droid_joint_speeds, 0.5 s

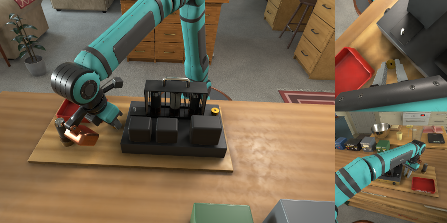R joints 21 14 92 0 97 1, 660 -226 32, -36 14 -92, 37 93 0, 22. Base. Camera 1117 36 547, -72 -14 -68, -21 98 2

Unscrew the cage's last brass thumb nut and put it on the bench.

[0.00, 0.00, -0.03, 0.00, 0.04, 0.00, 0.68, 0.000, 0.000, 0.000]
